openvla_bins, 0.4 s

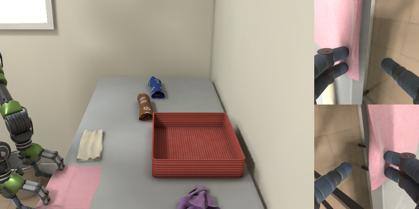R -391 336 1305, 74 63 24, 67 -68 -28, 41, tips 0 -28 145, 12 30 147, -12 30 146. L -390 256 1506, 74 63 24, -67 68 28, 41, tips 0 28 145, 12 -30 147, -12 -31 146. Base. Camera 1587, 0 -93 -37

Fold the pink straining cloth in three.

129 125 127 128 128 127 56 128 132 128 128 125 128 128 125 128 129 125 127 128 128 128 59 128 124 128 128 130 128 128 130 128 128 128 128
